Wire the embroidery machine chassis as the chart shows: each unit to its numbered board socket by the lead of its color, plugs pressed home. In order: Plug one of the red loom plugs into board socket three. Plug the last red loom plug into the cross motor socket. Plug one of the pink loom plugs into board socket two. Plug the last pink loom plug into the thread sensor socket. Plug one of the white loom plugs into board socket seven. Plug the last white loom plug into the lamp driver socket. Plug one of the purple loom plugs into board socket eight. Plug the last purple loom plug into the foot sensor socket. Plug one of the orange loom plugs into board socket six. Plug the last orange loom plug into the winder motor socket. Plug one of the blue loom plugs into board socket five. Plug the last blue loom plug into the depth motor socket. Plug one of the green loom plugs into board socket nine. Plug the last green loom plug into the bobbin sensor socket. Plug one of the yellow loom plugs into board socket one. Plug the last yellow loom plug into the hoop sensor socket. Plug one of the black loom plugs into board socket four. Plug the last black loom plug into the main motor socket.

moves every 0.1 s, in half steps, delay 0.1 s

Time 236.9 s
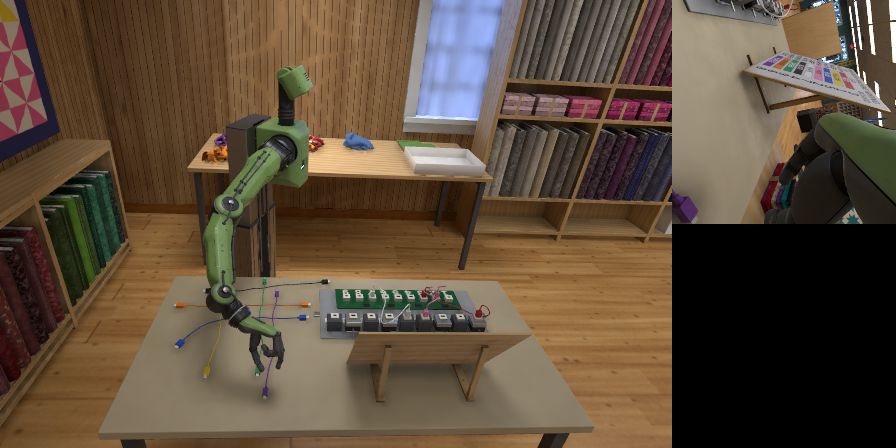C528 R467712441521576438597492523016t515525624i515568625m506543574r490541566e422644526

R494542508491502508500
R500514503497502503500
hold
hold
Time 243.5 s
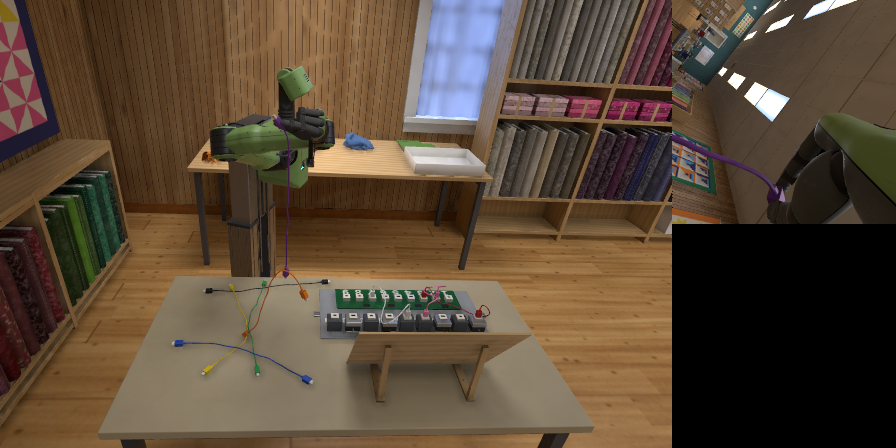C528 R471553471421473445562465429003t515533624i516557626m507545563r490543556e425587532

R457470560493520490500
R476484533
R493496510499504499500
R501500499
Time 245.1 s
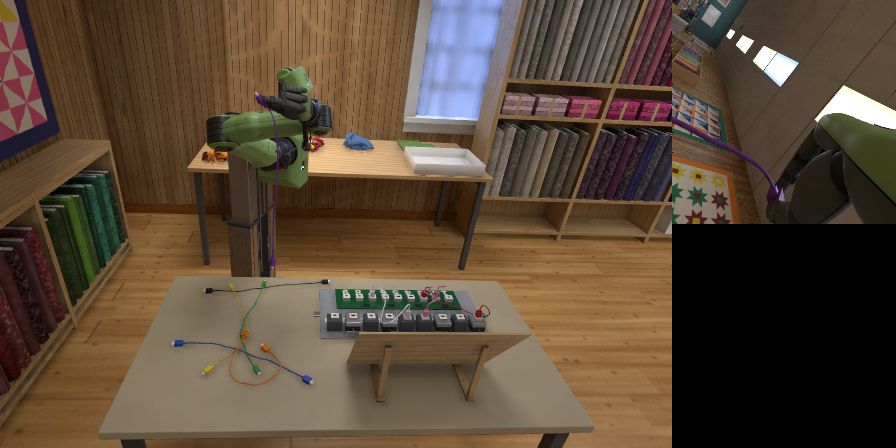C528 R463548482414475456551459424003t516533624i516557626m507545563r490544555e423584534

hold
hold
hold
hold
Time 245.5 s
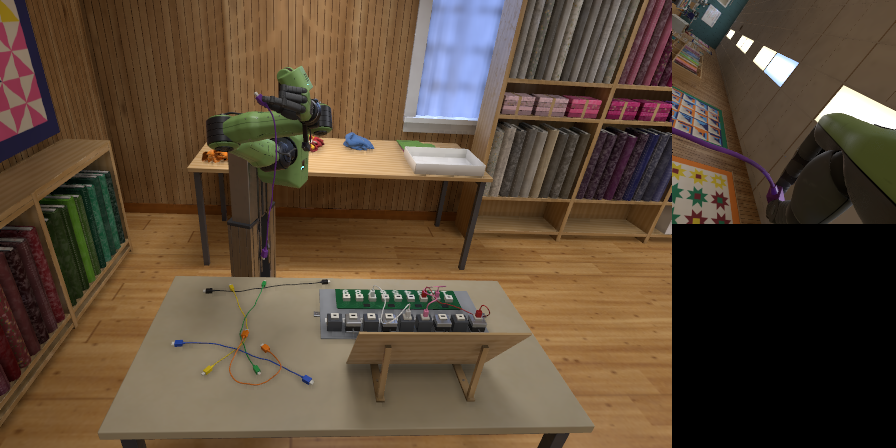C528 R463548482414475456551459424003t516533624i516557626m507545563r490544555e423584534

hold
hold
hold
hold
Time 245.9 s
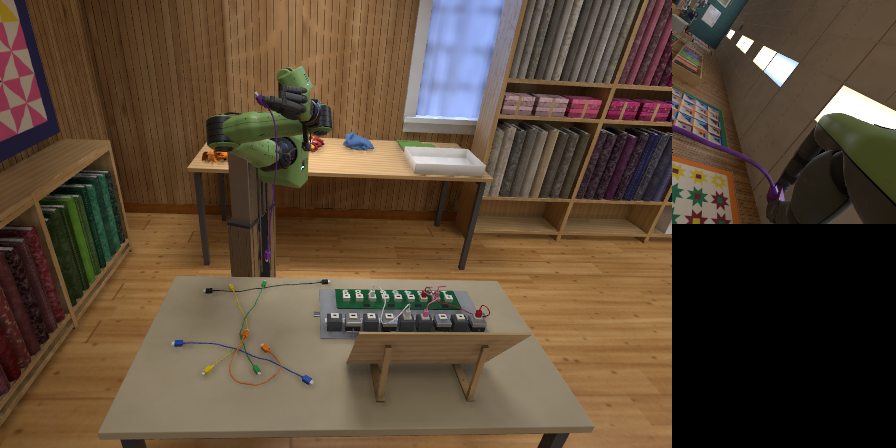C528 R463548482414475456551459424003t516533624i516557626m507545563r490544555e423584534

hold
hold
hold
hold
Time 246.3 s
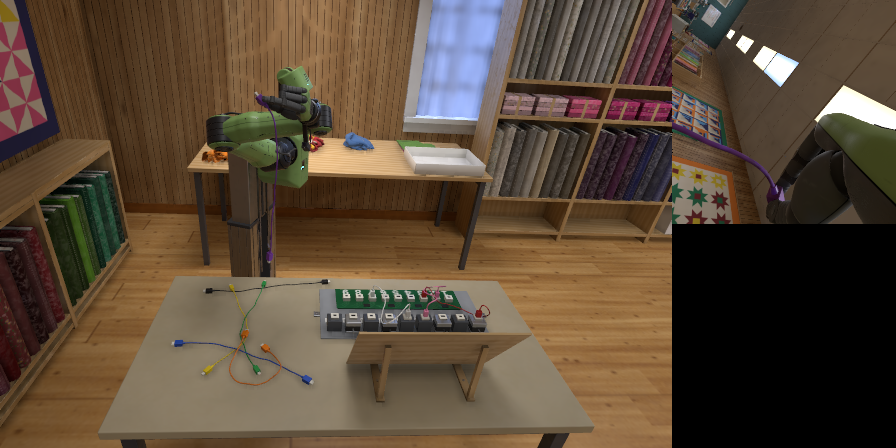C528 R463548482414475456551459424003t516533624i516557626m507545563r490544555e423584534

hold
hold
hold
Rt501512496i502487495
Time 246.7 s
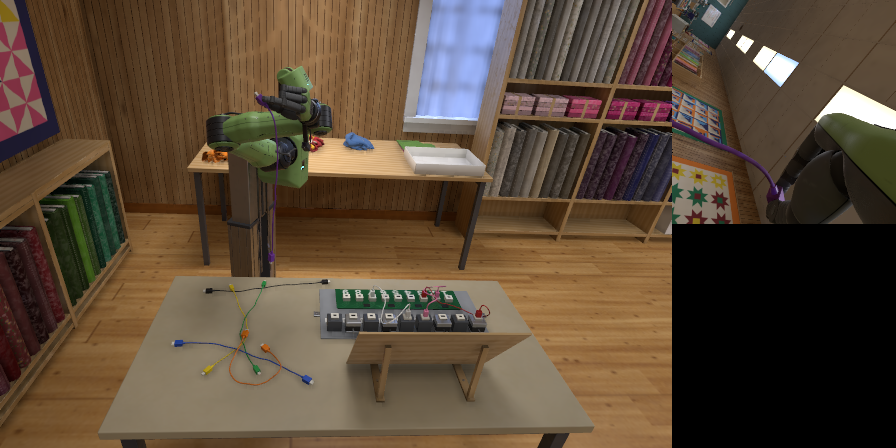C528 R463548482414475456551459424003t516533624i516557626m507545563r490544555e423584534

hold
hold
hold
hold
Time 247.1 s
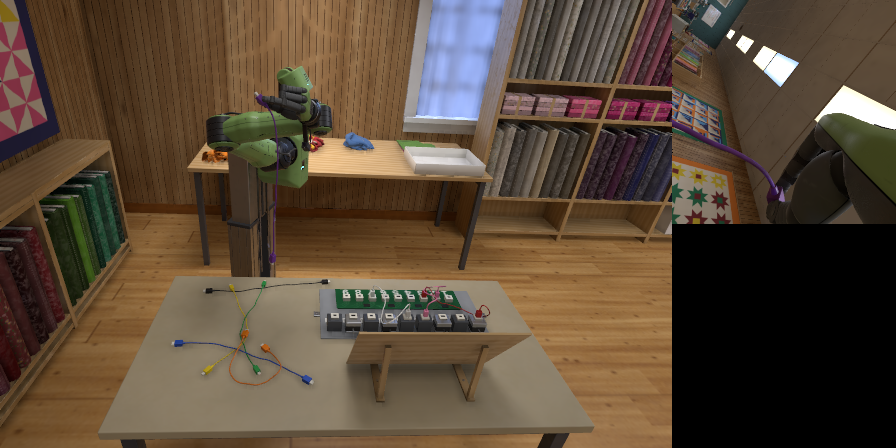C528 R463548482414475456551459424003t516533624i516556625m507545563r490544555e423584534

hold
hold
hold
hold
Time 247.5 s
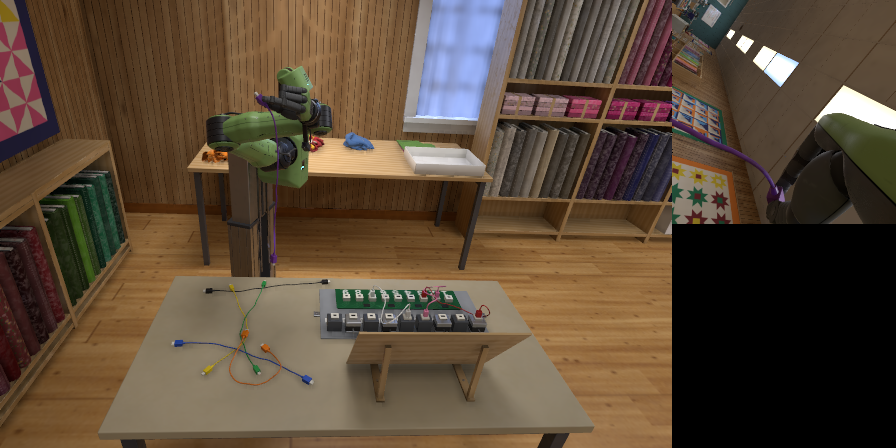C528 R463548482414475456551459424003t516533624i516556625m507545563r490544556e423584534

hold
hold
hold
hold
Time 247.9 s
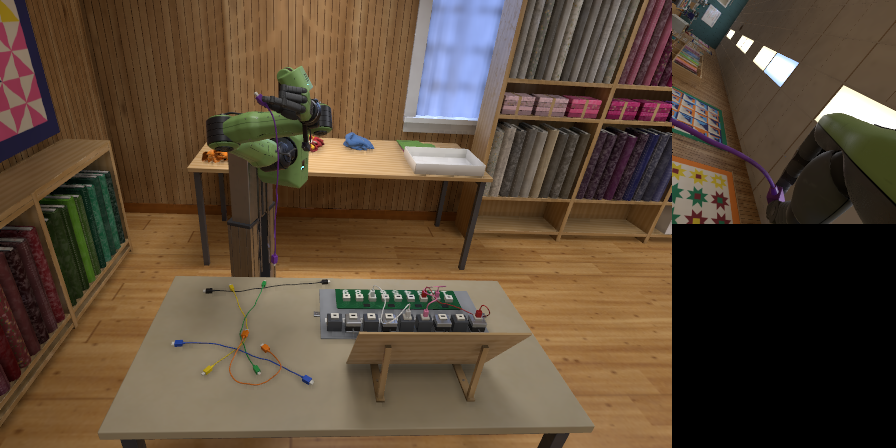C528 R463548482414475456551459424003t516533624i516556625m507545563r490544555e423584534

hold
hold
hold
hold
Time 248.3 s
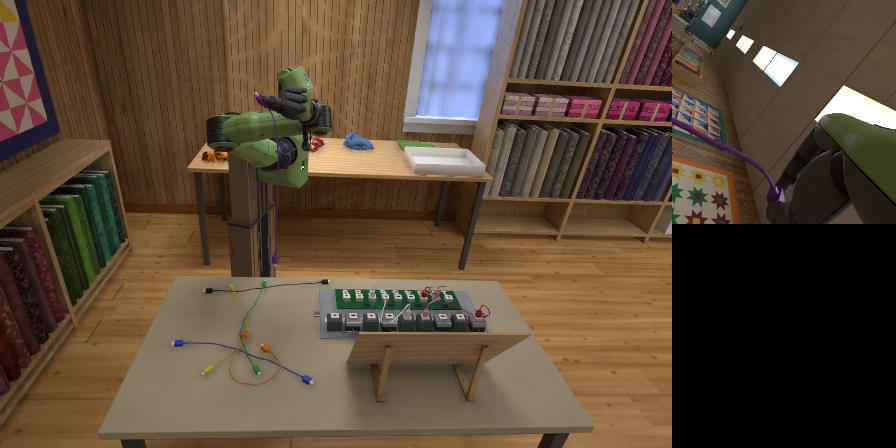C528 R463548482414475456551459424003t516533624i516556625m507545563r490544555e423584534

hold
hold
hold
hold
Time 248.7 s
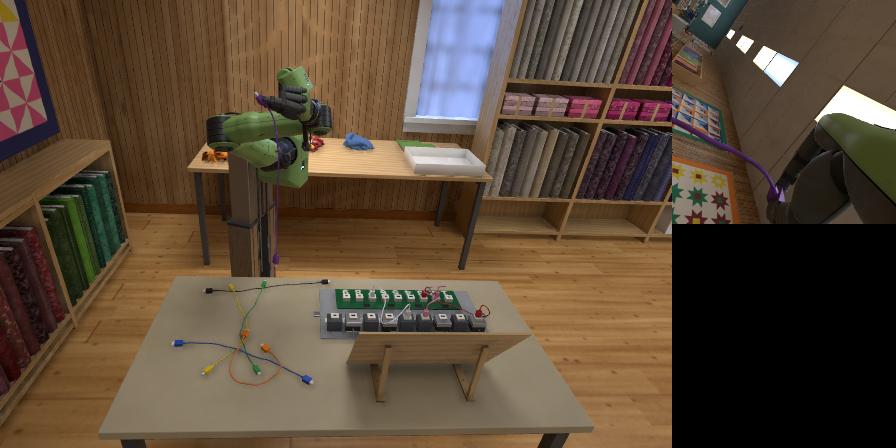C528 R463548482414475456551459424003t516533624i516556625m507545563r490544555e423584534

hold
R499464501494496503500
R494436505487490501500
R485464522490478487500
R479510539498462472500
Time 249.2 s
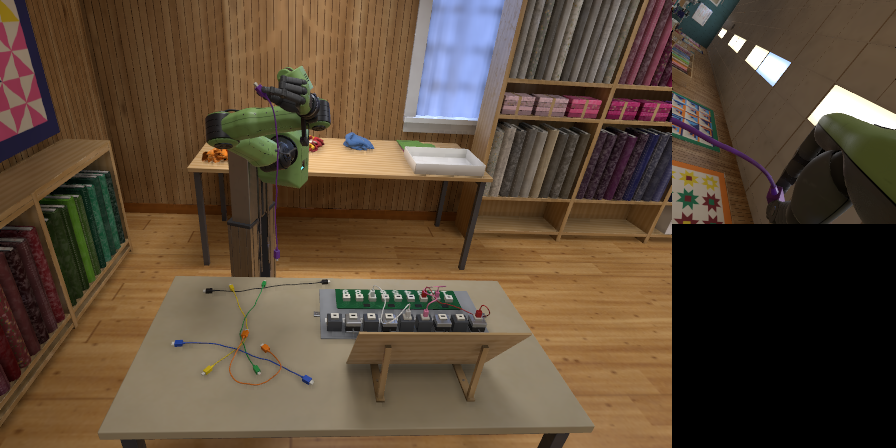C528 R463541482416472454554456428003t516533624i516556625m507545563r490544555e422582536

R483534552500454462500
R491538561498454460500
R501534574494456462500
R505526581490458463500
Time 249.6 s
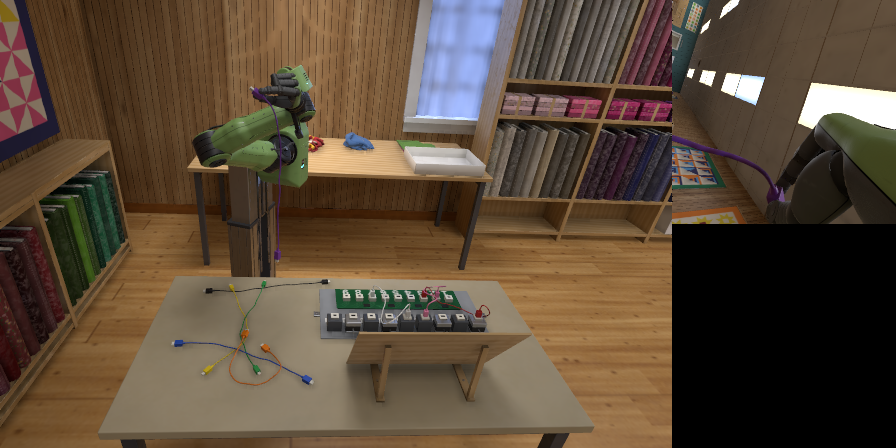C528 R460547491430491429560440447003t516533624i516556625m507545563r490544555e416598530

R502516575488464467500
R497510561489474474500
R496506534493486484500
hold
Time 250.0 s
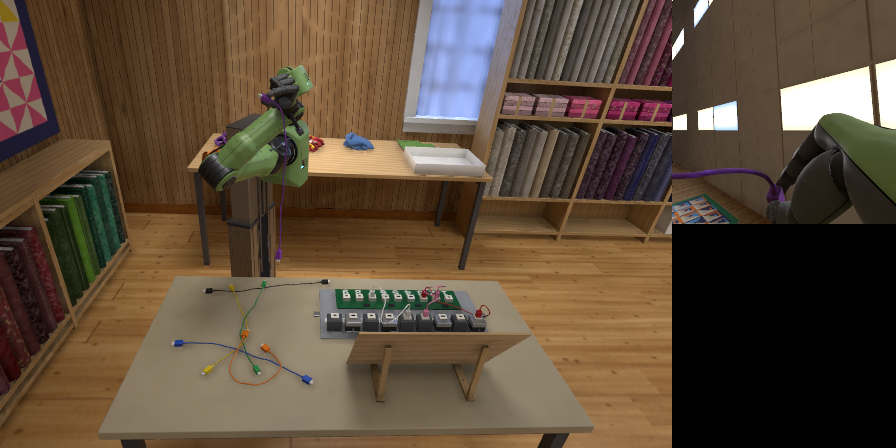C528 R461551507452500412555422470003t516532624i516556625m507545563r490544555e421611525

R500500500
hold
hold
hold
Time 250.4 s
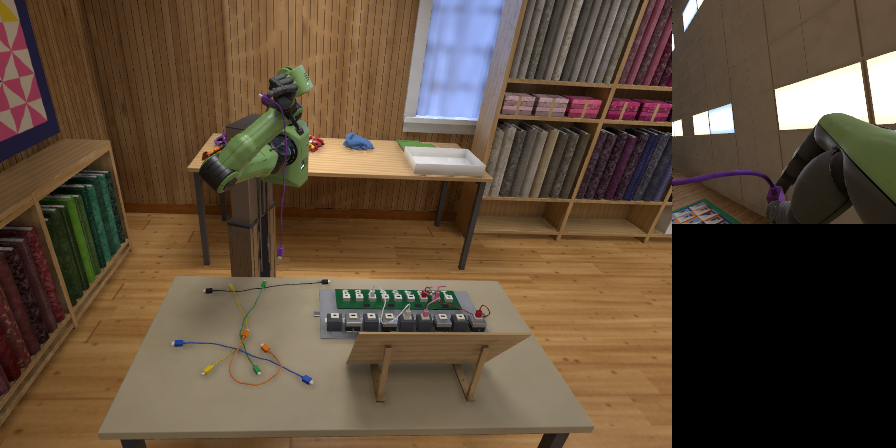C528 R461551508452500412554421471003t516532624i516556625m507545563r490544555e421611525

hold
hold
hold
hold
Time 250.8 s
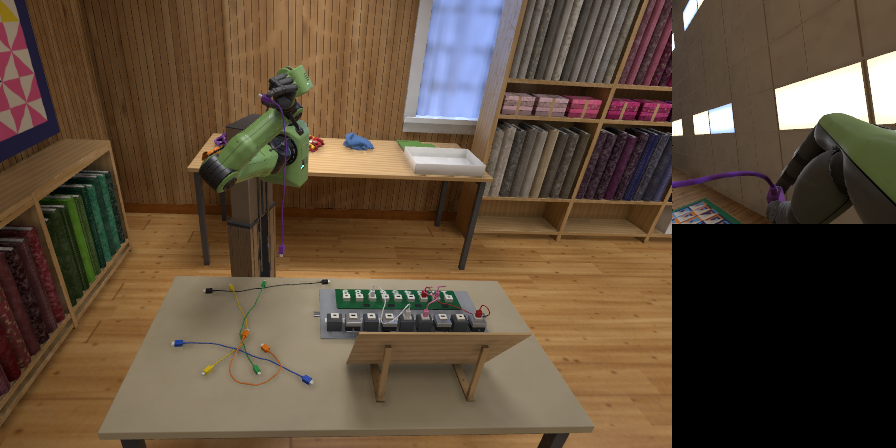C528 R461551508452500412554421471003t516532624i516556625m507545563r490544555e421611525

hold
hold
hold
hold
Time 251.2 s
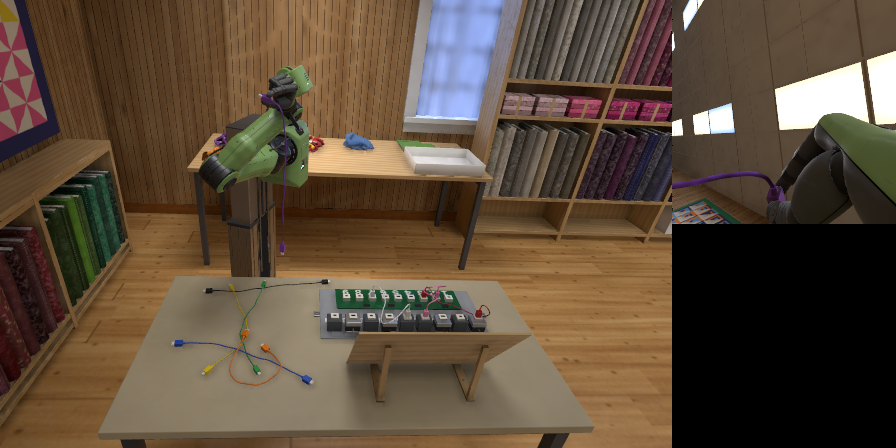C528 R461551508452500412554421471003t516532624i516556625m507545563r490544555e421611525

hold
hold
hold
B502500502
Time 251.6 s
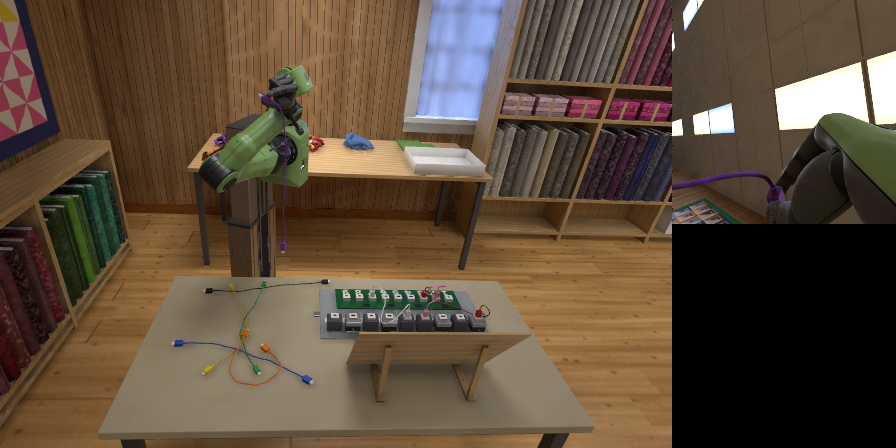C528 R461551508452500412554421471003t516532624i516556625m507545563r490544555e421611525

B508500510
B517500521
B526501533
R516502499 B533501544
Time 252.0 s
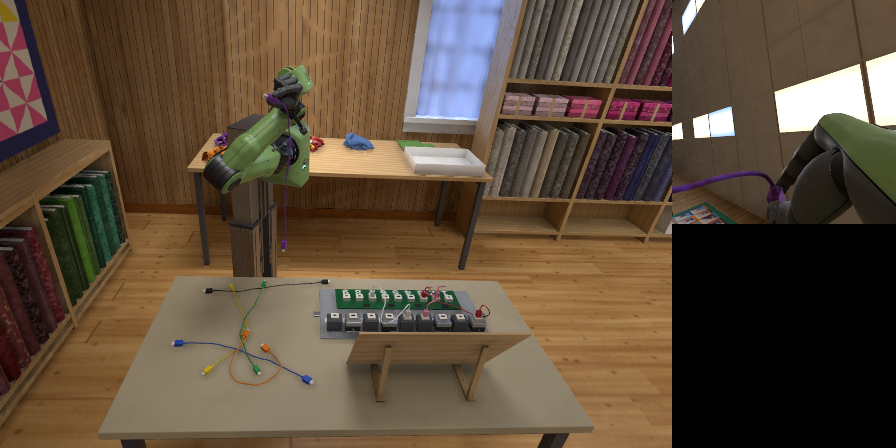C528 R466551508455500411555421472003t516532624i516556625m507545563r490544555e428611524

B540502552
R506500503 B547503559
B552503565
B557504570
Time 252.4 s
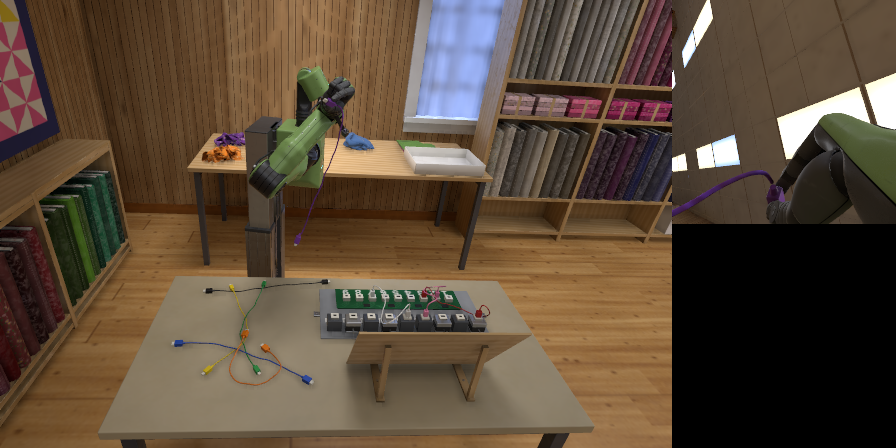C528 R506551509469500405558421481003t516532624i516556625m507545563r490544555e464611520

B560504574
B562504576
R503498506 B563505578
B563505580
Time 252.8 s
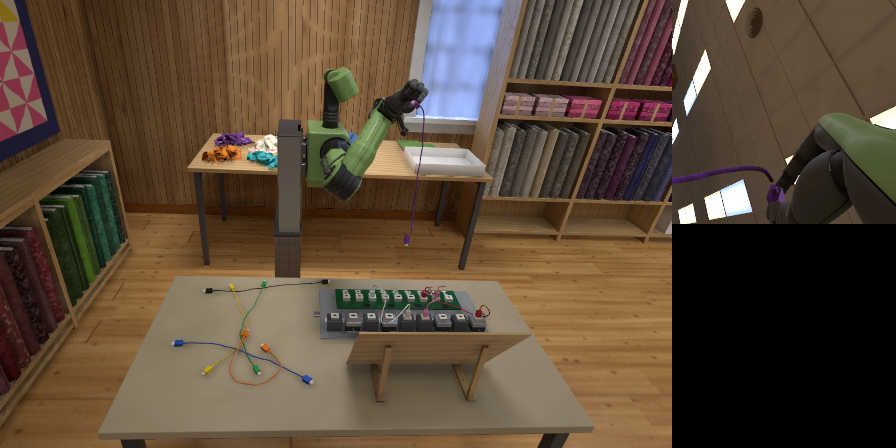C528 R562552523491500400561421494003t516532624i516556625m507545563r490544555e517611524

B561505576
R498498504500498500500 B559504571
B556504568
B551504563
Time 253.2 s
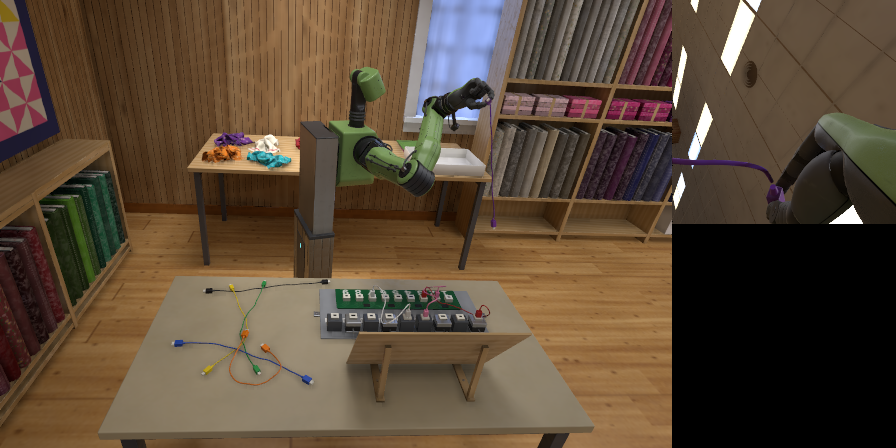C528 R616552551515500401561421509003t516532624i516556625m507545563r490544555e572611541

B545503556
B539502546
B531502537
R493498496 B523501529
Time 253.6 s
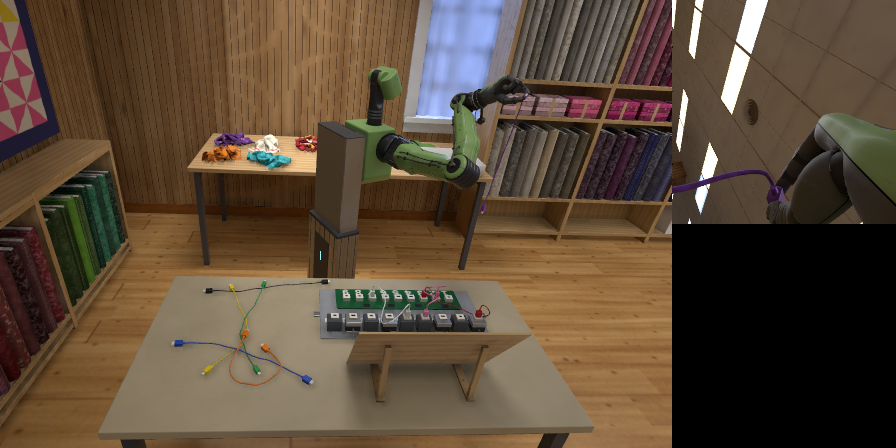C528 R651551580532500405558421520003t516532624i516556625m507545563r490544555e610611562

B515501518
R493498496 B507501508
R492498494500500500500 B504501500
B509501493
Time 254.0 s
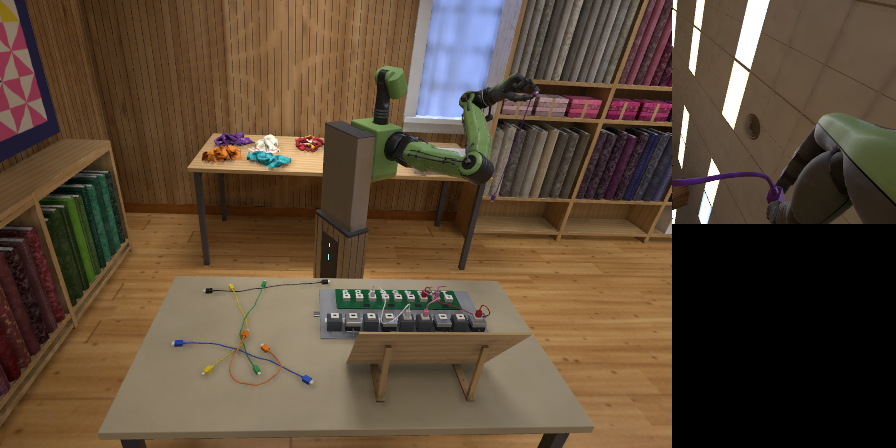C528 R662551591538500407557421524003t516532624i516556625m507545563r490544555e622611571

B517501484
B526500475
B534500465
R503500500500502500500 B541499458
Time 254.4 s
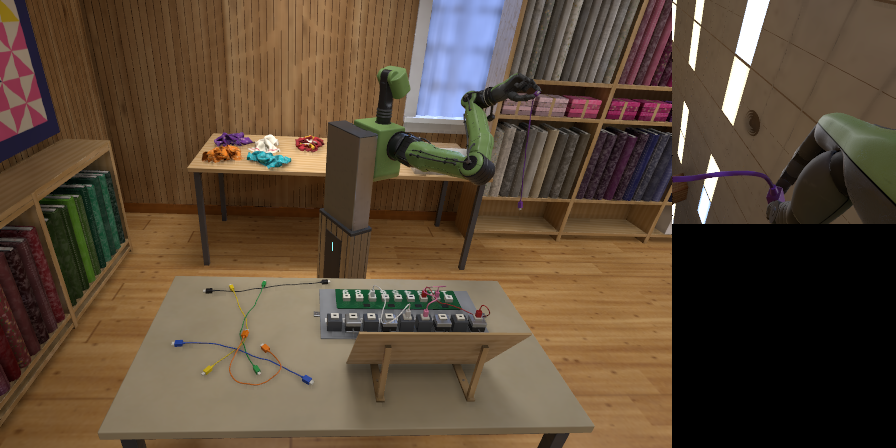C528 R663551590535500406558421521003t516532624i516556625m507545563r490544555e625612572

B546498451
R499500499 B552497445
B558497442
B563496439
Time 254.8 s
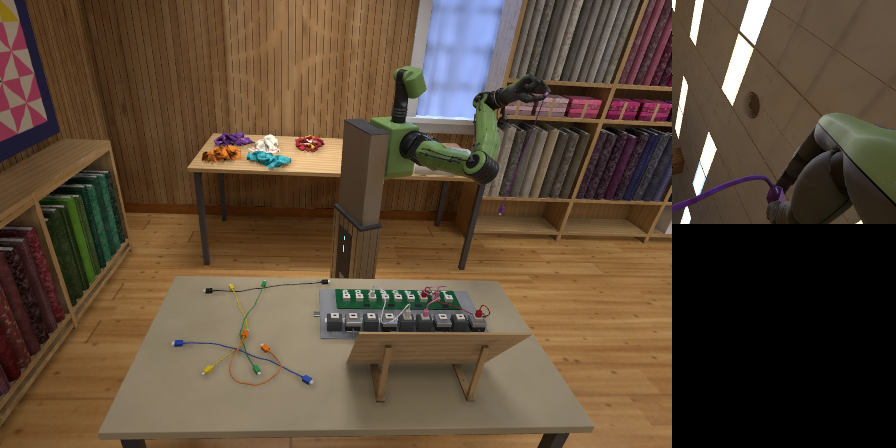C528 R668551584521500402560421513003t516532624i516556625m507545563r490544555e628611572

B566496435
R501500499 B568495434
B570495432
B571495433
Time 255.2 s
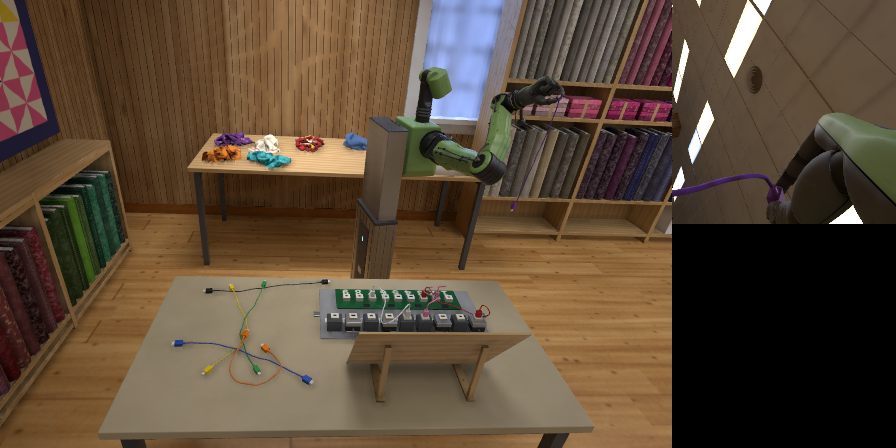C528 R677551575500500400562421500003t516532624i516556625m507545563r490544555e634611571

B571495434
B570495436
B568495437
B564495442
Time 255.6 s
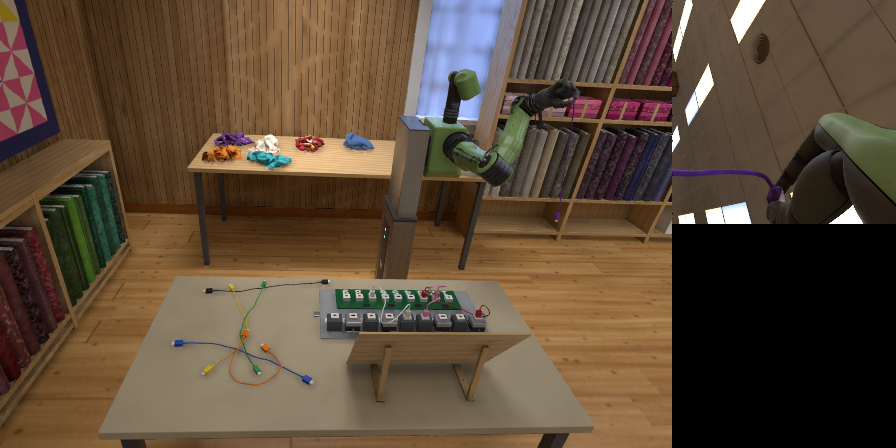C528 R682551566482500402561421489003t516532624i516556625m507545563r490544555e639611570

Rt501514496i502488496 B561496446
R497500500 B556496452
B550497456
B544497462
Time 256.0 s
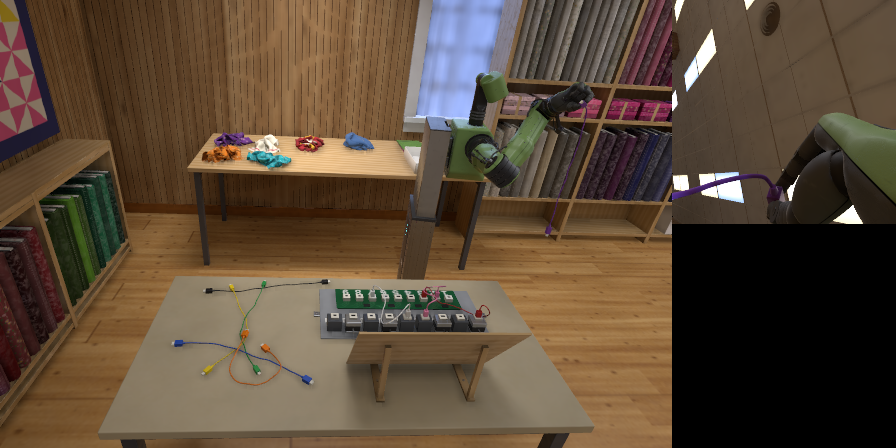C528 R685551556465500406558421479003t515533624i516557626m507545563r490544555e643611568

B538498468
B530498475
R499500501 B522498481
B514499488
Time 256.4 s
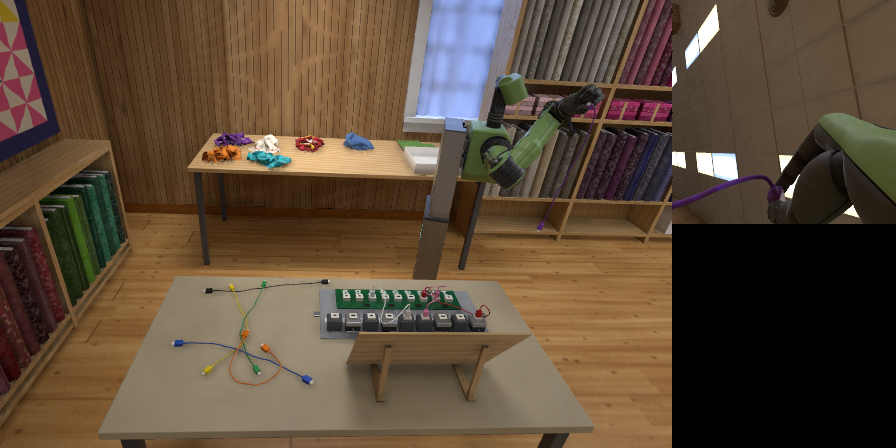C528 R687551550456500410555421473003t515533624i516557626m507545563r490544555e646611566

B506499495
B501499496
B500499490
B500499482
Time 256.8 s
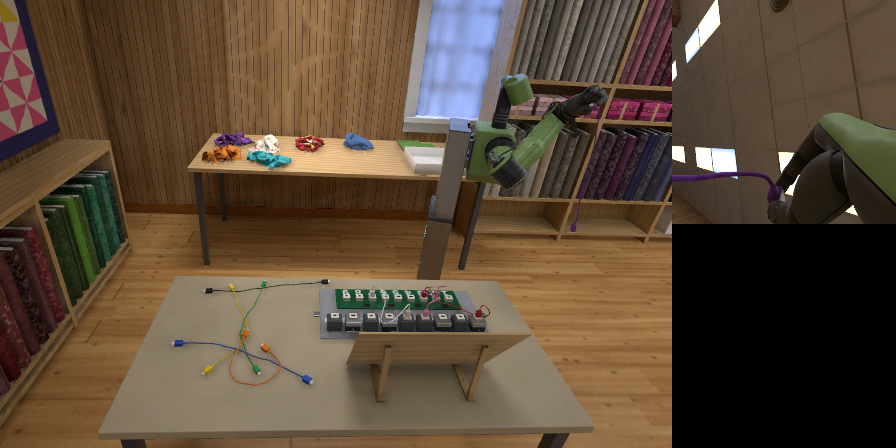C528 R688551548454500411555421472003t515533624i516557626m507545563r490544555e647611565

B501499474
B501499468
Rt503512496 B501499463
B501499457
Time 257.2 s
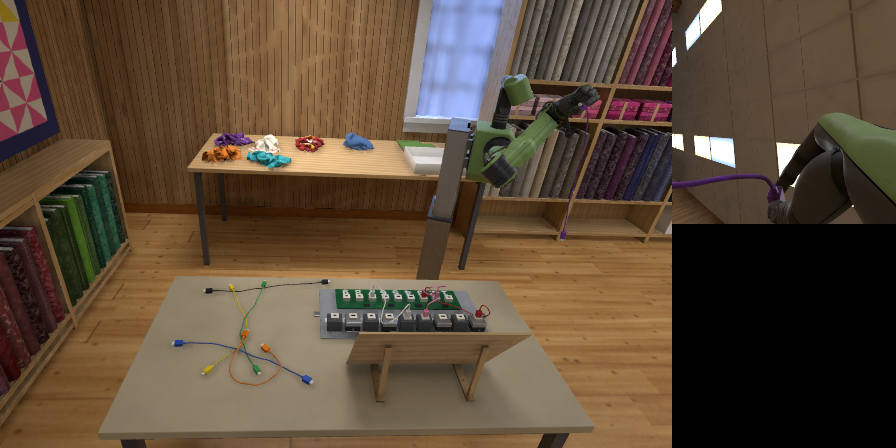C528 R678551547448500415553421468003t515533624i516557626m507545563r490544555e639611567

B502499451
R499498501 B502499446
B502499441
R499500501 B502499436
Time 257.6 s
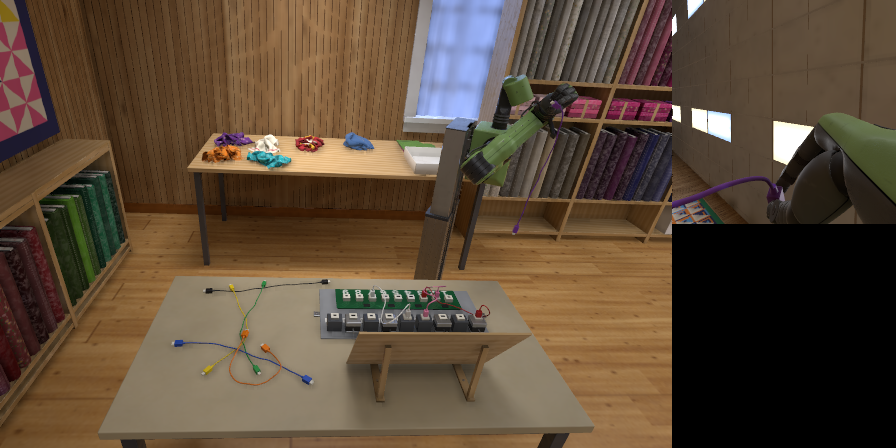C528 R658551547436500423547421461003t516533624i516557626m507545563r490544555e622611572

B502499431
B502498427
B502498425
B502498422
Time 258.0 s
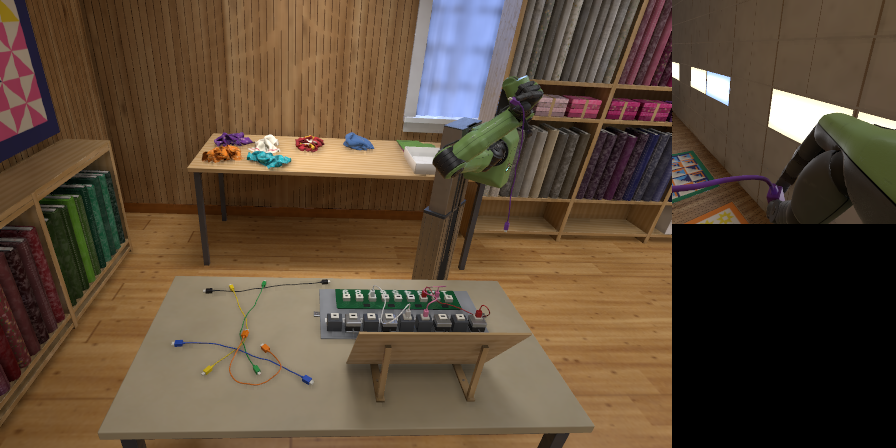C528 R625551553420500441537421450003t516533624i516557626m507545563r490544555e593611587

B502498420
B503498418
B502498418
B502498418
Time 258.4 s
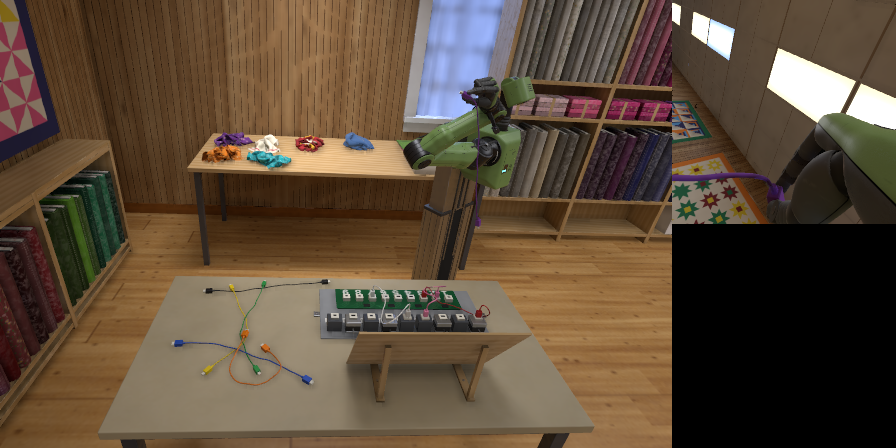C528 R597551565409500459525421444003t516533624i516557626m507545563r490544555e577611602

B502498417
B502498419
B501498420
B501498421
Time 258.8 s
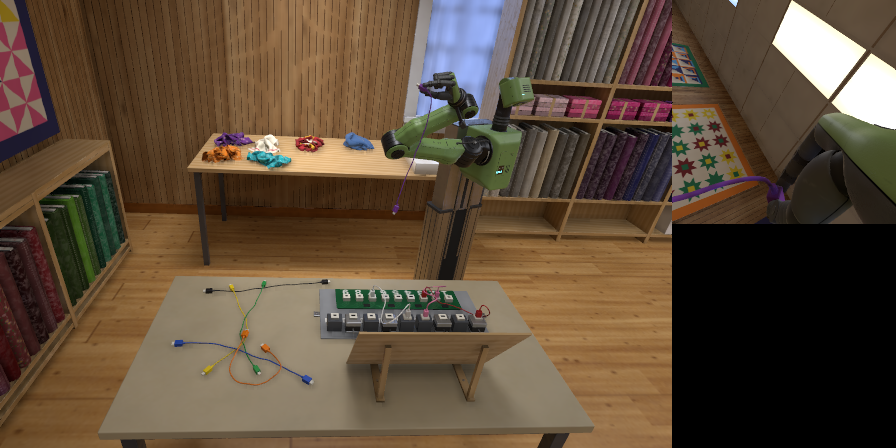C528 R569551585401500484510421439003t516533624i516557626m507545563r490544555e559611627

B501498424
B501498428
B501498431
B501497435
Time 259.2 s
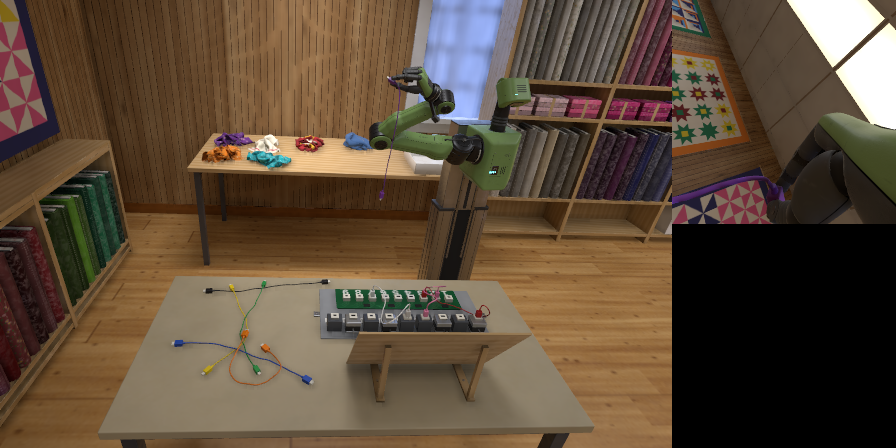C528 R547551613400500509494421439003t516533624i516557626m507545563r490544555e547611659

B500497440
B500497445
B501497449
B501497456
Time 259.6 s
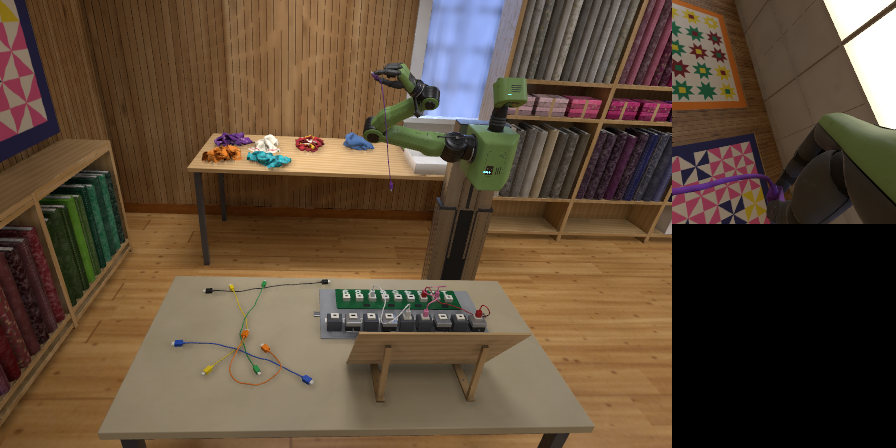C528 R537551633403500525485421440003t516533624i516557626m507545563r490544555e544611676

R500500497 B500497464
B500497470
R501500499 B500497475
B500497483
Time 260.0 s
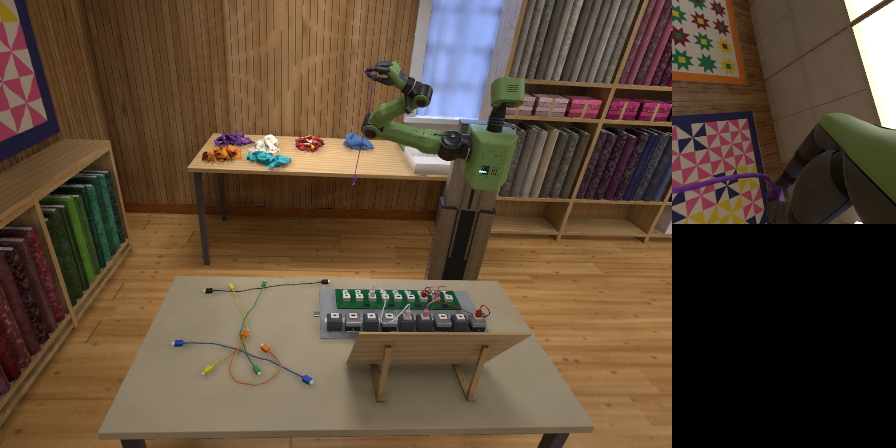C528 R532551648407500536478421442003t516533624i516557626m507545563r490544555e544611690

R501500499 B500497490
hold
hold
R501500499
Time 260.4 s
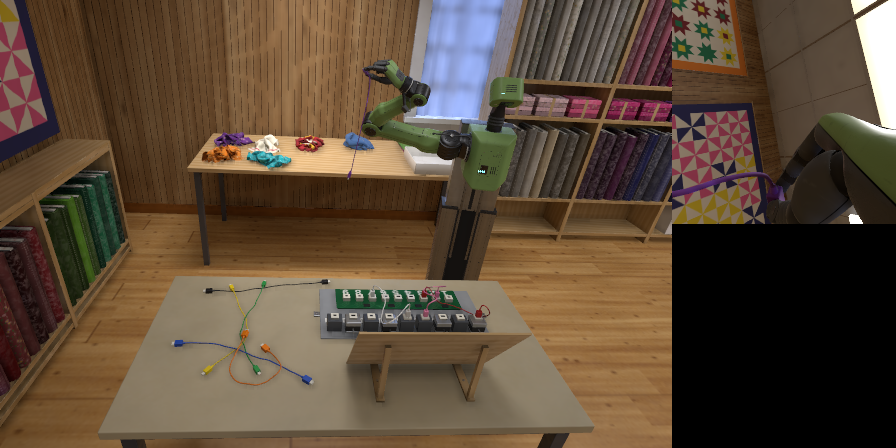C528 R531551653408500539476421443003t516533624i516557626m507545563r490544555e544611694

hold
hold
B500500500
hold
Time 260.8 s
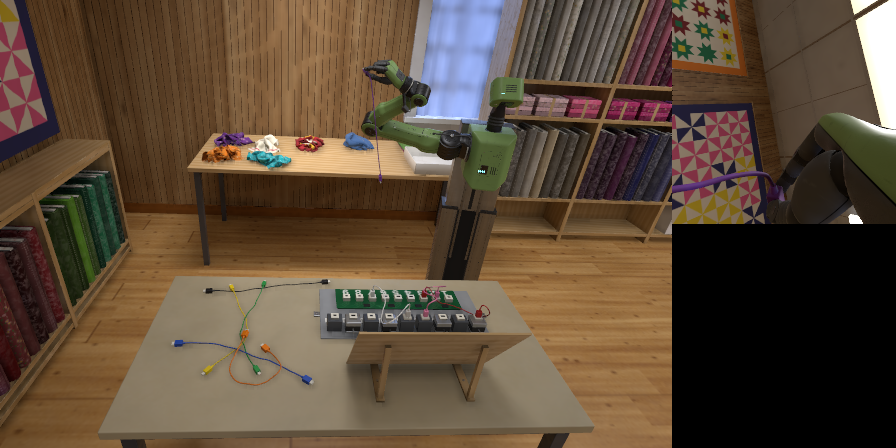C528 R531551653408500539476421443003t516533624i516557626m507545563r490544555e544611695

hold
hold
hold
hold
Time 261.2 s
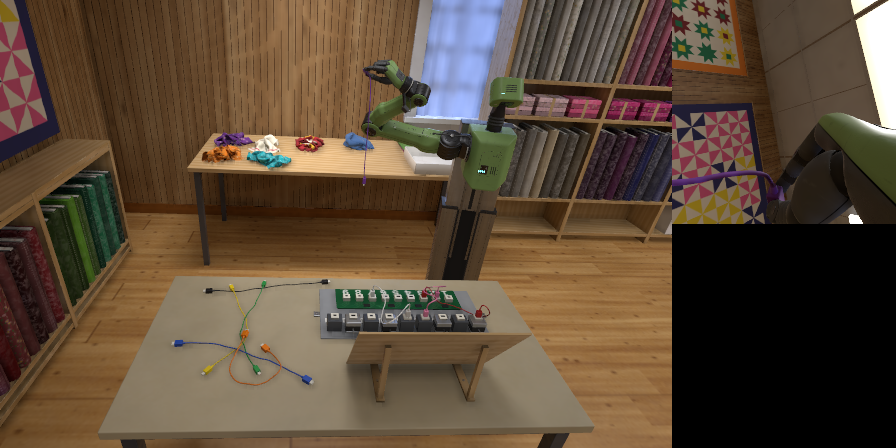C528 R531551653408500539476421443003t516533624i516557626m507545563r490544555e545611695

hold
hold
hold
hold
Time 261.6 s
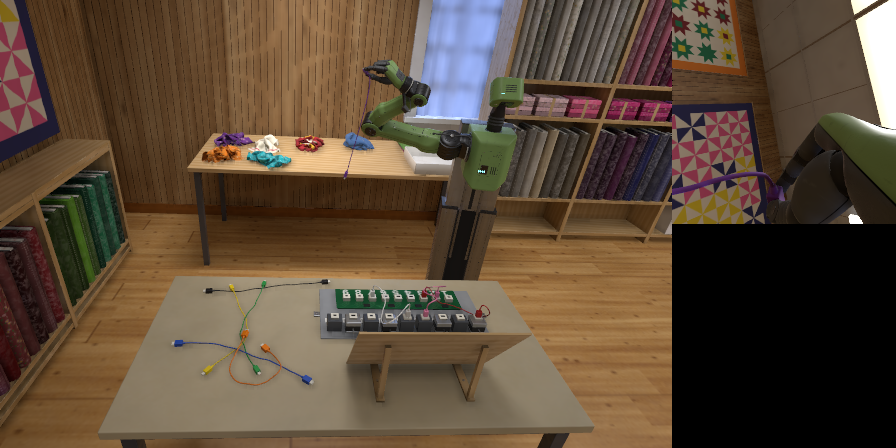C528 R531551653408500539476421443003t516533624i516557626m507545563r490544555e544611695

hold
R500506500e500506500
R500518500e500520500
R500532500e500534500
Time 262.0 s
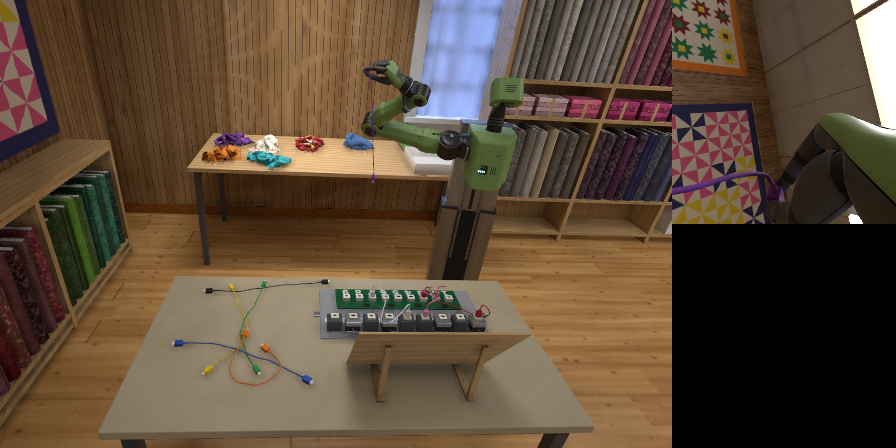C528 R531552653408500539476421443003t516533624i516557626m507545563r490544555e544612695

R500544500e499542499
R500556500e499546499
R500556500e500544497
R499550501e499544499
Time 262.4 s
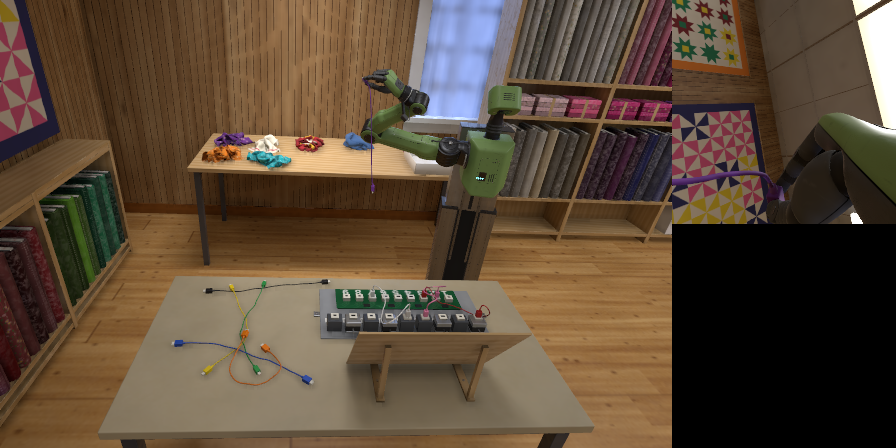C528 R531561653408501539475421443003t516533624i516557626m507545563r490544555e544620694

R499544501e499544499
R499544501e499544499
R499548501e499544499
R499548501e499544499
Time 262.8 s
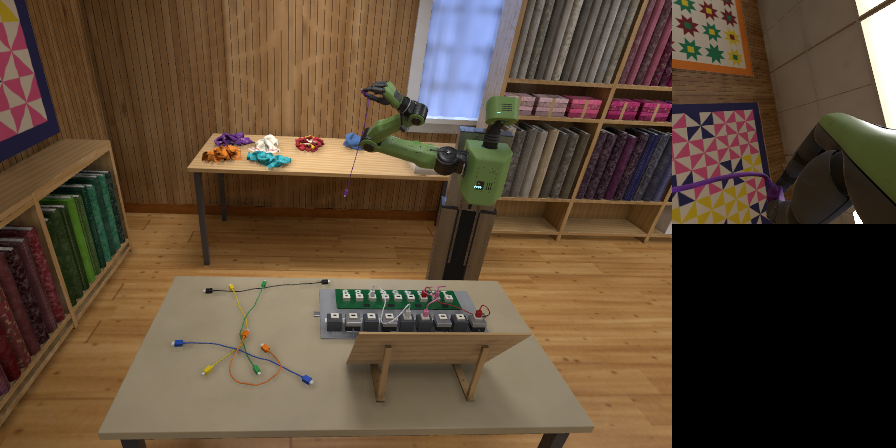C528 R531573653408501540475422443003t516533624i516557626m507545563r490544555e544633694

R499546501e499544499
R499542501e500544500
R499530501e500542500
R500514503e500524500
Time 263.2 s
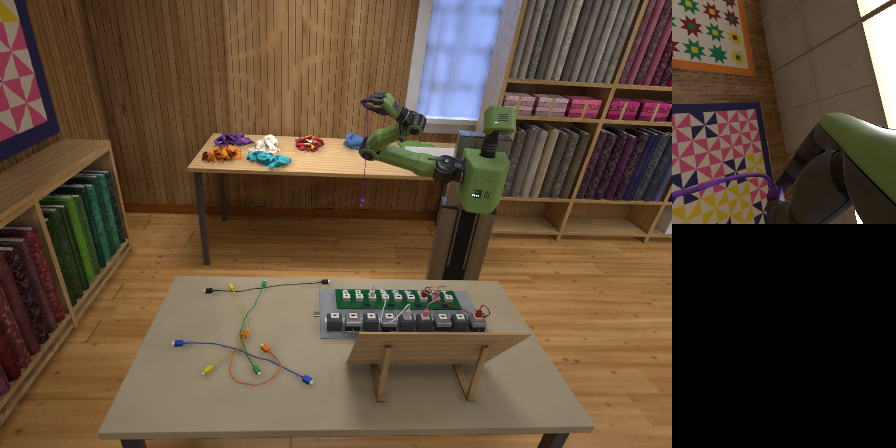C528 R531581653408501540475421443003t516533624i516557626m507545563r490544555e544640694

hold
hold
R503500497
hold
